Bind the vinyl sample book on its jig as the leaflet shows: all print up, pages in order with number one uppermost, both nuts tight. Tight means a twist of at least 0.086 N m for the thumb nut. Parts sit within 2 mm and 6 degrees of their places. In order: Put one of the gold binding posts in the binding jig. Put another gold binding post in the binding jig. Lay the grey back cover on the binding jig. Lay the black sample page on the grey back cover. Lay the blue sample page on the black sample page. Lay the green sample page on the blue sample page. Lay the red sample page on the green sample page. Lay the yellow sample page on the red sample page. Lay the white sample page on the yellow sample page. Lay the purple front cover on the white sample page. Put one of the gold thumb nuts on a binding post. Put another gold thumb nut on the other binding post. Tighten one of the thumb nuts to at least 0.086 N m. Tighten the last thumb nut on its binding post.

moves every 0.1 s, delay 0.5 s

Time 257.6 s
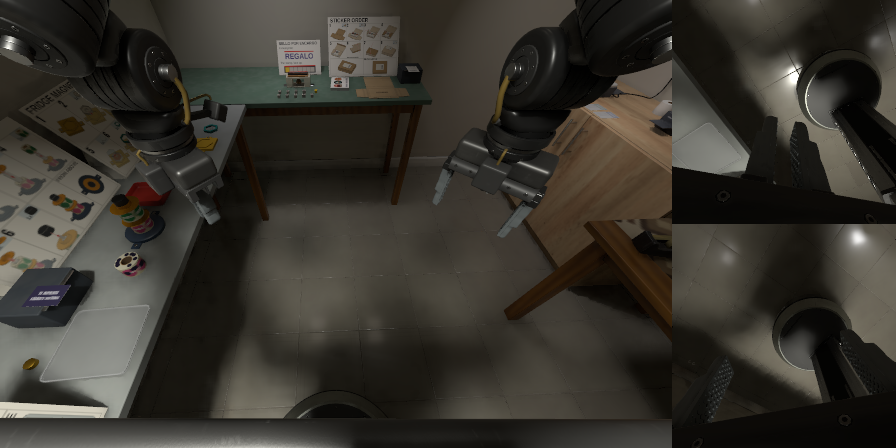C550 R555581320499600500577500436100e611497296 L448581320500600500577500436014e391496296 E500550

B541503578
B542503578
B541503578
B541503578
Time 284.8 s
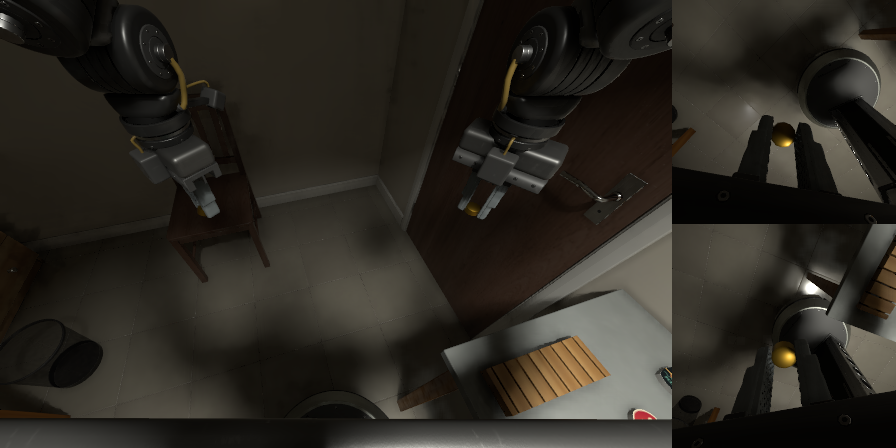C550 R556577320500600500577500436021e609493296 L449577320500600500577500436021e392492291 E500550

B490500419
B490501417
B490501416
B490501416
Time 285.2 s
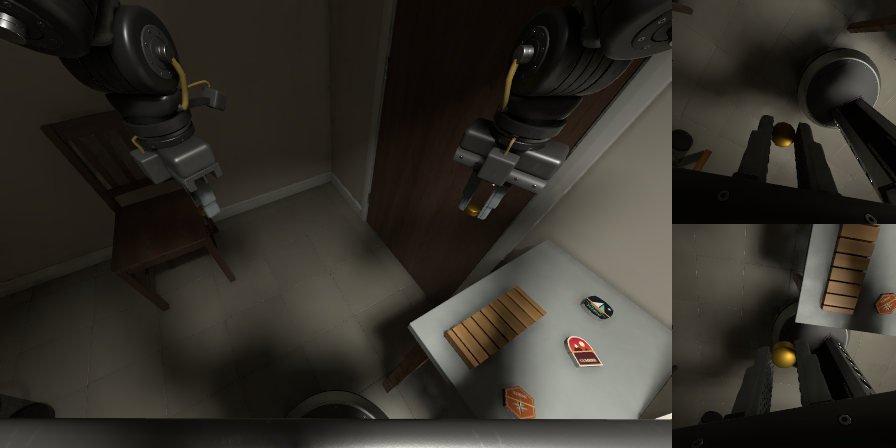C550 R556577320500600500577500436021e609493297 L449577320500600500577500436021e391492291 E500550

B490501418
B490501418
B491501421
B491501423
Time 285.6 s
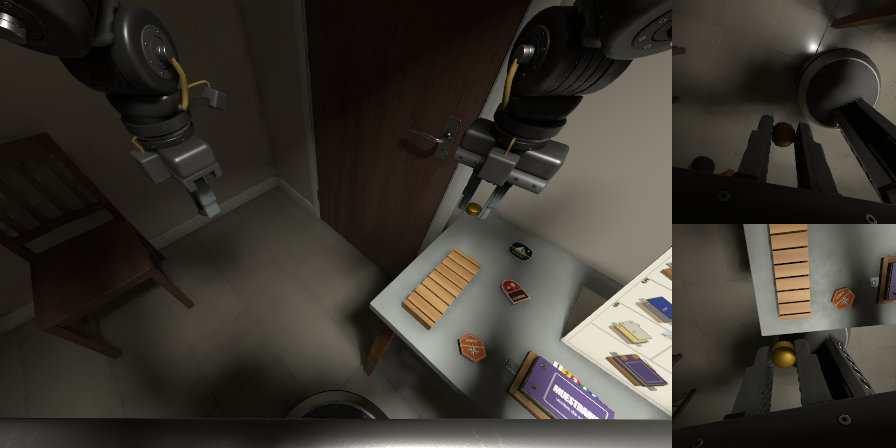C550 R556577320500600500577500436021e611493293 L449577320500600500577500436021e394492294 E500550

B491501426
B491501428
B492501433
B493501437
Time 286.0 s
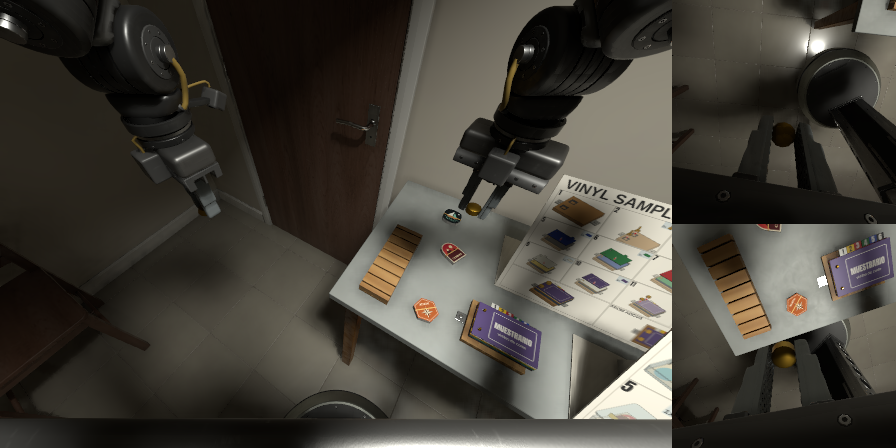C550 R556577320500600500577500436021e608493297 L449577320499600500577500436021e391492291 E500550

B493501444
B493500448
B495500454
L498500499 B496500459
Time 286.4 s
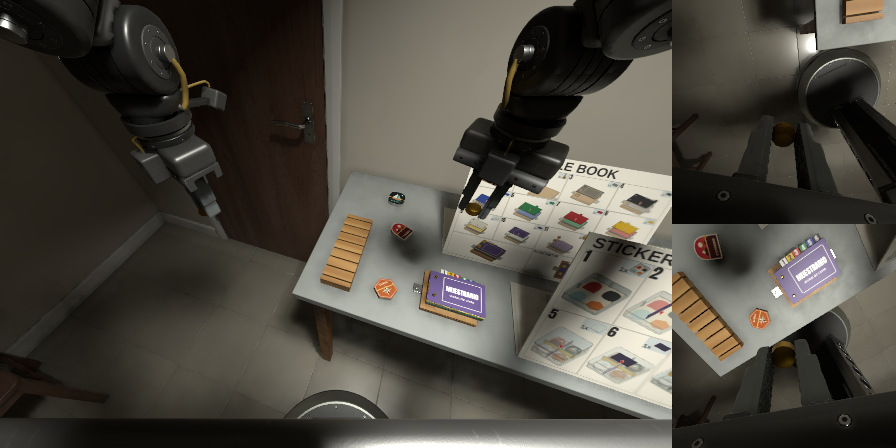C550 R556577320500600500577500436021e611493293 L449577320499600500577500436021e394492294 E500550

R499500501 B496500465
B496500472
B497500478
B498500485
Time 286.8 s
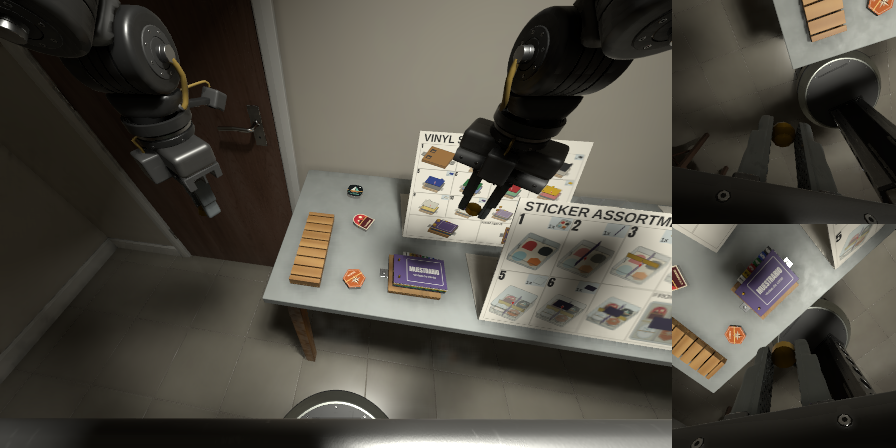C550 R556577320500600500577500436021e609493295 L449577320499600500577500436021e392492292 E500550

R498499500 L499500499 B499500493
L499500500
hold
R500500500
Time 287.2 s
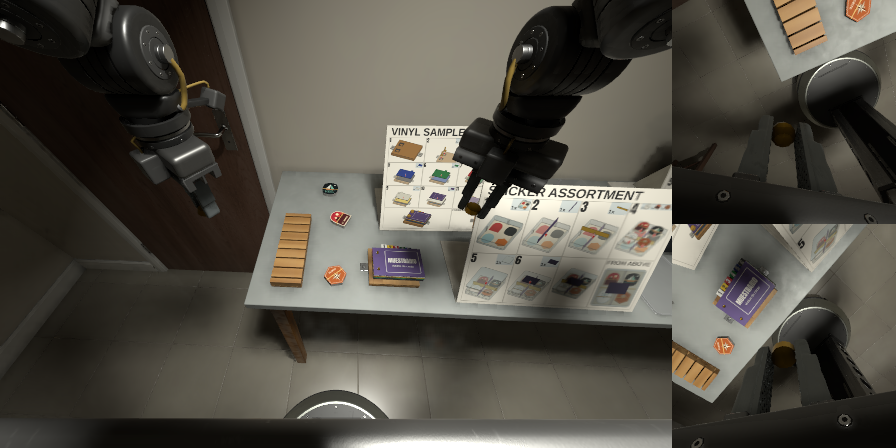C550 R556577320500600500577500436021e611493293 L448577320499600500577500436021e393492294 E500550

hold
hold
hold
hold
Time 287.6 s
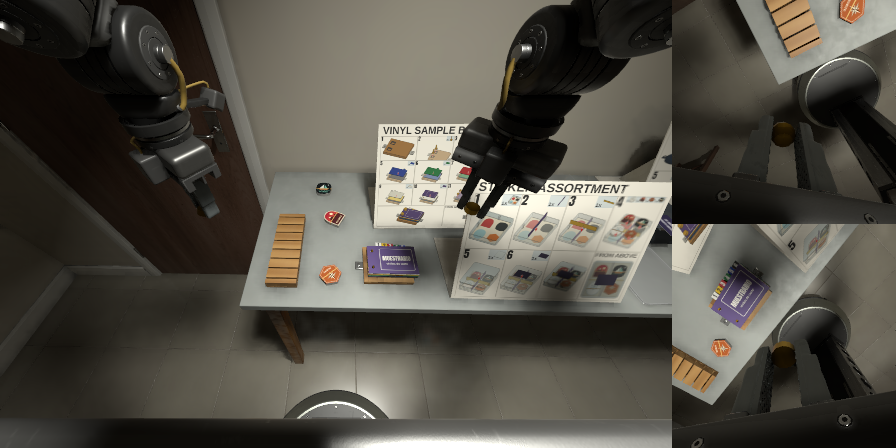C550 R555577320500600500577500436021e610492293 L448577320500600500577500436021e393492294 E500550

L501501500
L506504502501500499500
L514509505503499498500
L525518509504498498500
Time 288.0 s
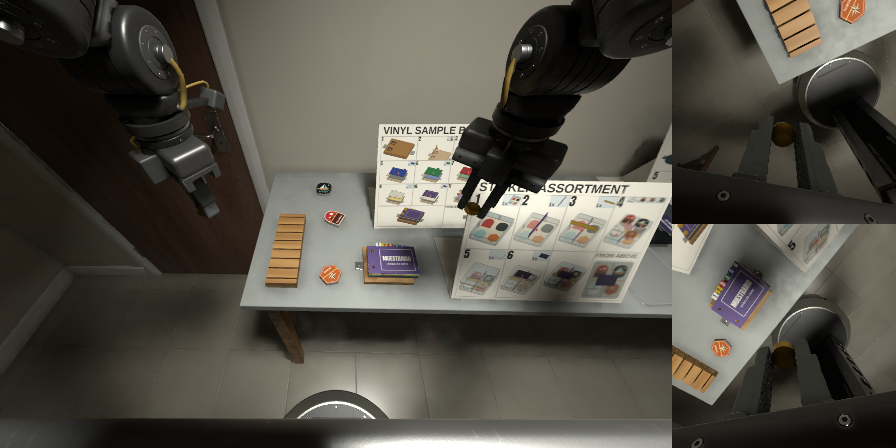C550 R555577320500600500577500436021e610493293 L448577320500600500577500436021e393492294 E500550

L535525513505498497500
L542529516505498496500
L544530516506498496500e535515527
L544531516506498496500e538516526
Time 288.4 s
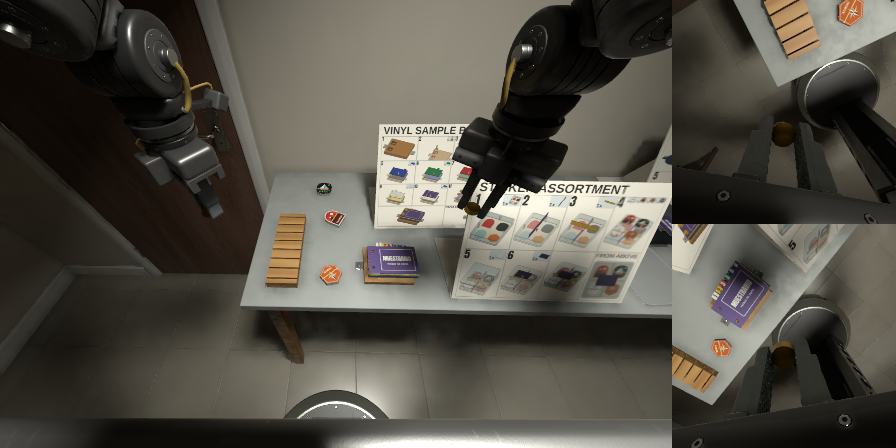C550 R555577320500600500577500436021e611493293 L451579321501600502577501437021e395493296 E500550

L544530515506498496500e538520525
L544530515506498495500e538523523
L545531516506498495500e540524520
L545531517506498496500
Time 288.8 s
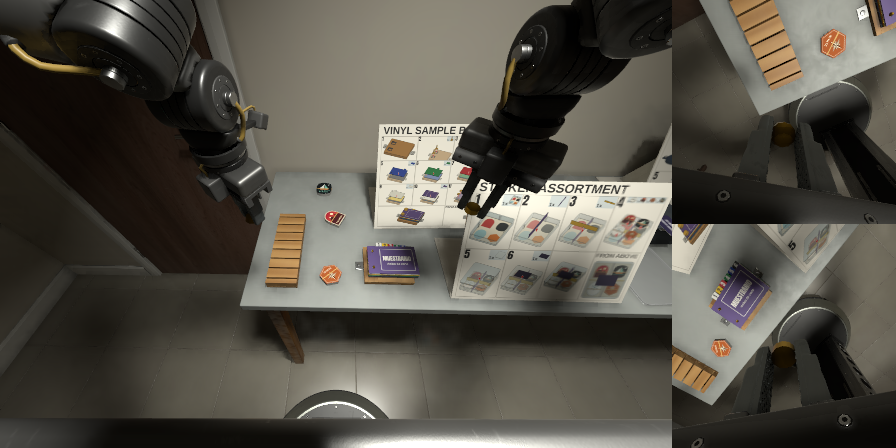C550 R555577320500600500577500436021e611492293 L468591328505599509579502439021e408499308 E500550

L545532517506498496500
L544530516505498496500
L544530516505498495500e539528509
L544531516506498495500
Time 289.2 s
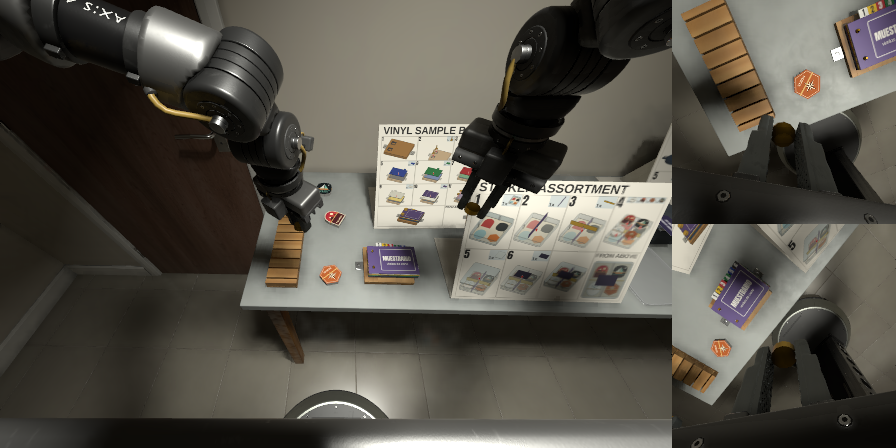C550 R555577320500600500577500436021e611493293 L487605335510598517581502442021e426508318 E500550

L544531516506498496500e536536506
L540530515506498496500e528547507
L535530513506498496500e520551506
L521525509505499496500e511535503
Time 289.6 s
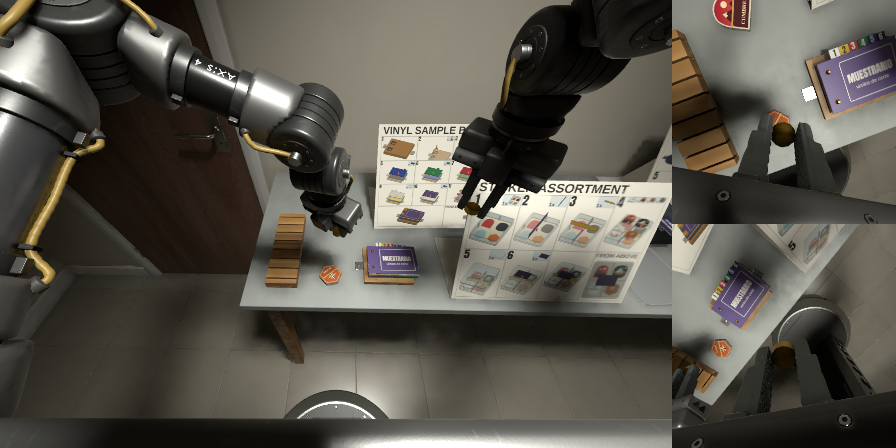C550 R555577320500600500577500436021e610492293 L507618342515596524583501444021e443521324 E500550

L508519504504499497500
L501509501
hold
hold
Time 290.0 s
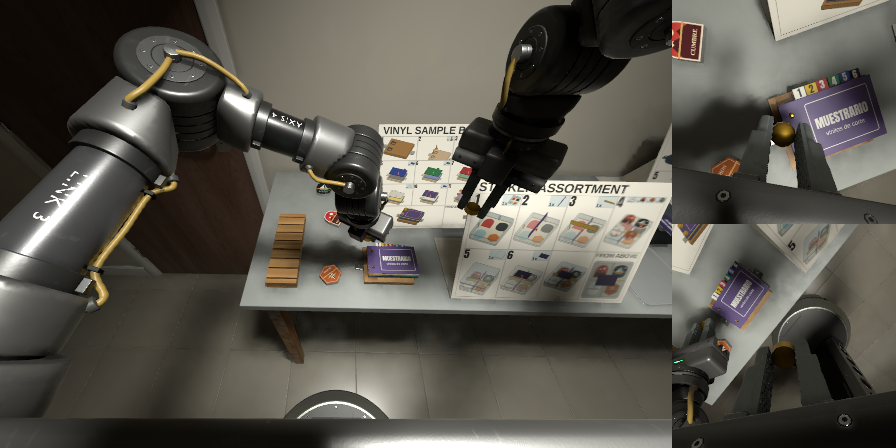C550 R555577320500600500577500436021e610493293 L524632348520593532585501447021e456540327 E500550

L500500501
hold
L499502499
L499503498e496508501
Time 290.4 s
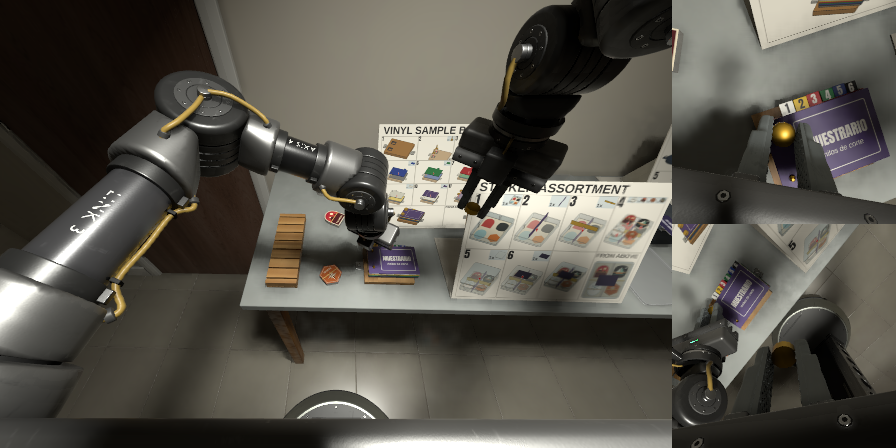C550 R555577320500600500577500436021e611492293 L527637349522591536585500448021e458545327 E500550

L499504499e496513502
L499504499e497512502
L498504499
L498504498
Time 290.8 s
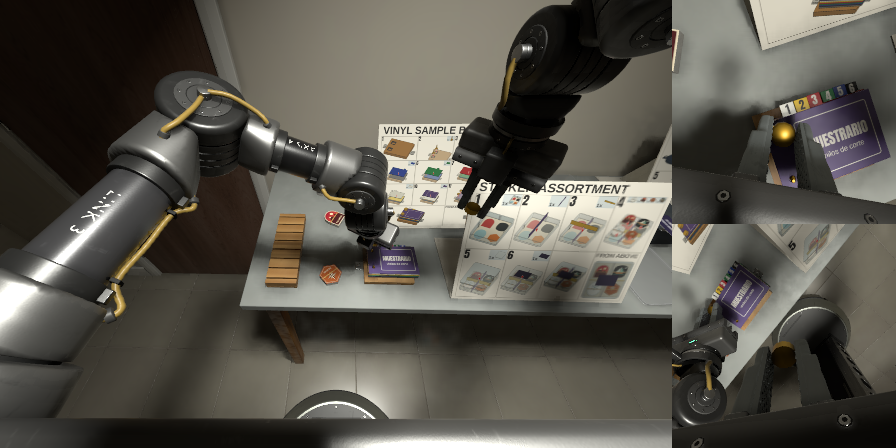C550 R555577320500600500577500436021e611492293 L527637349522591536585500448021e457545327 E500550

L499504498
L499504498
L499504499
L500505500
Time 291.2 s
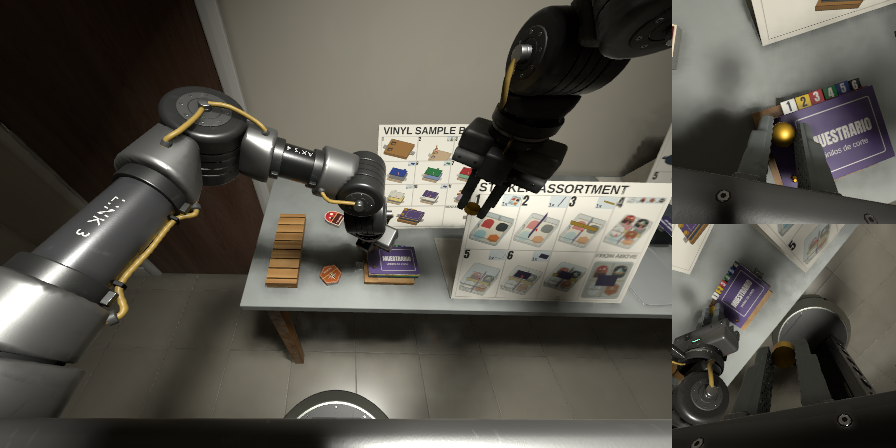C550 R555577320500600500577500436021e611493294 L526640349522591536585500448021e456550328 E500550

L500505500
L500506500
L500506500
L500505500
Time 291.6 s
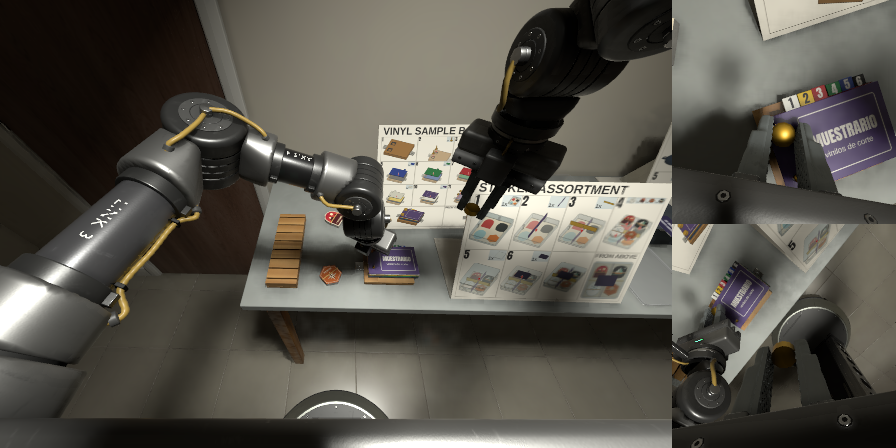C550 R555577320500600500577500436021e611493294 L526642348522591536585500448021e456551328 E500550

hold
hold
L500501499500505500500
L500501499500510500500
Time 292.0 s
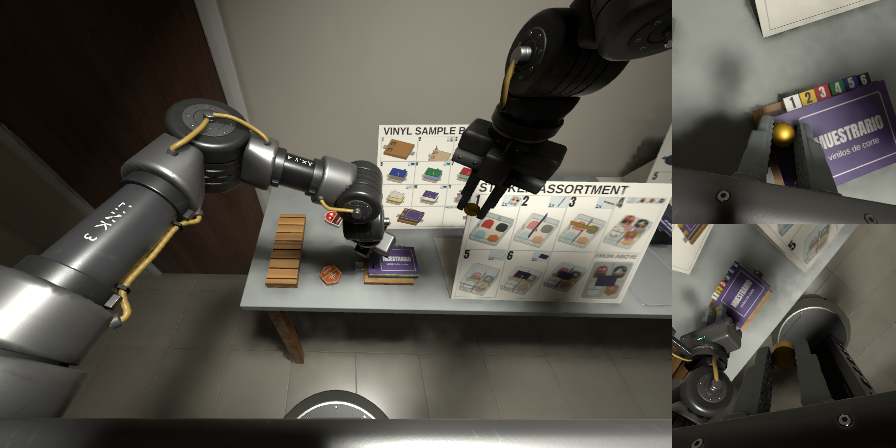C550 R555577320500600500577500436021e611493294 L526644348522591536585500448021e456554328 E500550

L500501499500512500500
L500501499500513500500
L500501500500513500500e491497502
L500501500499512500511
L500501500500507500500
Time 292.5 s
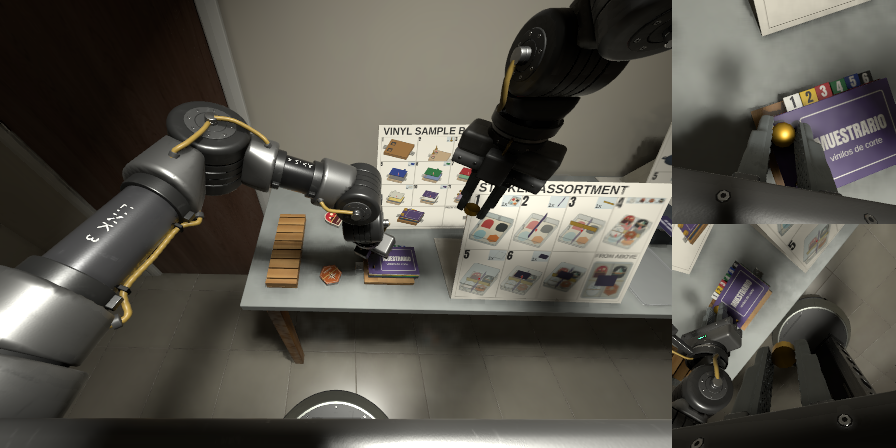C550 R555577320500600500577500436021e611493294 L526645348523591536584500445021e455554328 E500550

hold
hold
L500500500499500501500
L500500499496497503500
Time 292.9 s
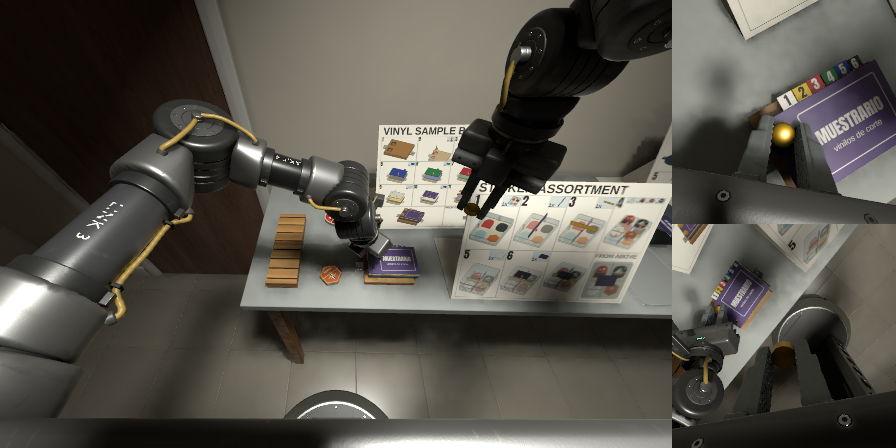C550 R555577320500600500577500436021e611493294 L526644348530591530571500429021e450553329 E500550

L499500499492493505500
L499501499489490507500
L500502499486488510500
L500502499485486512500
